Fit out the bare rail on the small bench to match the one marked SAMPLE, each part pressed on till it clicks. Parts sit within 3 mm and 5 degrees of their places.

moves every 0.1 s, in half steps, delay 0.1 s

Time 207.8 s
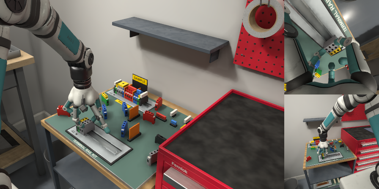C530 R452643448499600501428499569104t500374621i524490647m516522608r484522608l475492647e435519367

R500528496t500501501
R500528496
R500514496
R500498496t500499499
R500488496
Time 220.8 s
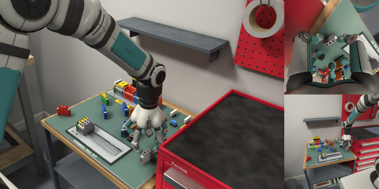C530 R508640413500600500441500581050t500455647i535489647m516522608r484522608l465489646e453516353

hold
R500498498502500500500
hold
hold
hold
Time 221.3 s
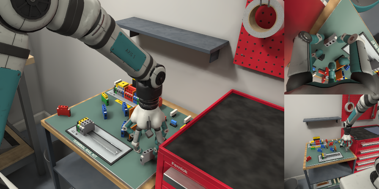C530 R507640413500600500441500581050t500455647i535489647m516522608r484522608l465489646e452516353

R500508498
R498518498
R498522498
R498520498
R500512496
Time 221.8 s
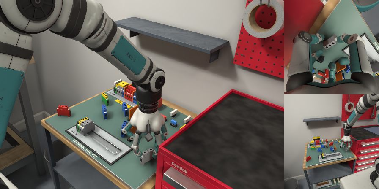C530 R507643413500600500441500581050t500455647i535489647m516522608r484522608l465489646e454517354

R500504496500498500500
hold
R500498498500500500500
Ri496501501l504501501
hold
Ri496501501
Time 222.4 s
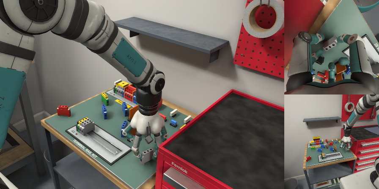C530 R507645413500600500441500580050t500455647i534489647m516522608r484522608l466489647e454517355

Ri496501501l504501501
Ri495502500l504501501
Ri495502499l505502500
Ri494502499l506502499
Ri494502499l507502498
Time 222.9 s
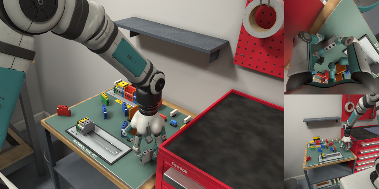C530 R507645413500600500441500580050t500455647i528491648m516522608r484522608l472491648e454517355

Ri494502499
Ri493502498l507502498
Ri492502497l507502498
Ri491501496l508502497
Ri490500496l509501496
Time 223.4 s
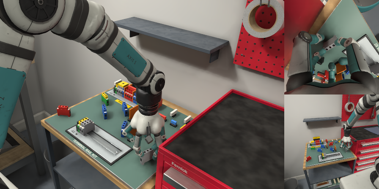C530 R507645413500600500441500580050t500455647i525493648m516522608r484522608l475493648e454517355

R498494498i490499496l510500496
R494478502l510499496
R485460507500498500500
R460456523500496500500
R431464539500492500500
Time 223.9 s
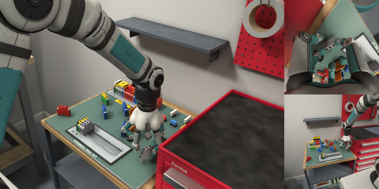C530 R506640414500600500440500580050t500455647i524492648m516522608r484522608l475492648e452516353

R414480550500490500500
R408492554500490500500
R406498556500490502500
R404498556500488502500
R404498554502488502500
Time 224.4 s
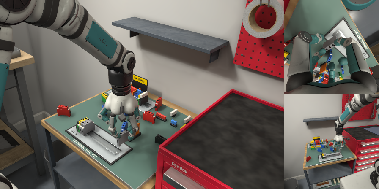C530 R484636427501600499434501575050t500455647i524492648m516522608r484522608l475492648e443514355

R406498554502490500500
R414500550502490500500
R425504545500492502500
R444510532500494502500
R462516522
